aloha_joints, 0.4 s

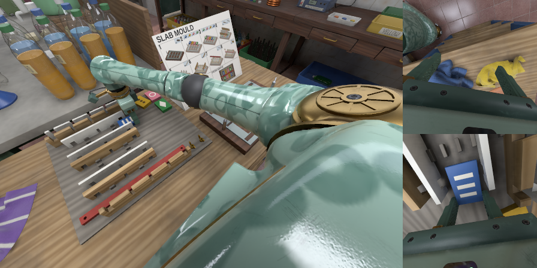R joints 75 14 -56 52 94 -118 -11, 627 -179 848, -2 -1 -100, 98 -18 -1, 48. L joints 82 128 -72 117 135 -106 -10, 204 578 1012, 1 0 -100, 58 82 1, 110. Torso joints 286. Base. Head -48 54. Camera 136 -54 1311, 39 -44 -81, -74 -67 0
[1.435, 2.225, -1.264, 2.047, 2.355, -1.858, -0.176, 1.00, 1.300, 0.250, -0.969, 0.909, 1.638, -2.060, -0.199, 0.44, 0.286, 0.000, 0.000, 0.000, -0.837, 0.943]

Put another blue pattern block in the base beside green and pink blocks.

[1.435, 2.226, -1.264, 2.047, 2.355, -1.858, -0.176, 1.00, 1.337, 0.270, -0.961, 0.961, 1.721, -2.158, -0.113, 0.33, 0.286, 0.000, 0.000, 0.000, -0.836, 0.943]
